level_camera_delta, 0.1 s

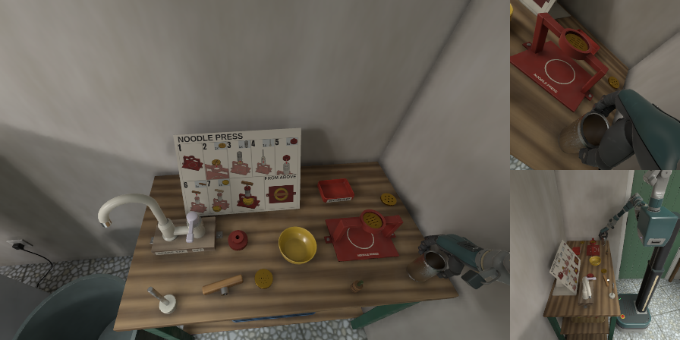R 496 655 238, -1 100 -1, -18 1 98, 48, tips 15 12 124, 24 76 125, 6 74 125, -10 41 58, -21 39 52. Base. Camera 1543, 0 75 67, 100 0 0

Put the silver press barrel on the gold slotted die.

R499494500500500500485t501527495i499486498m500486496r499501498l500501499 B500500500
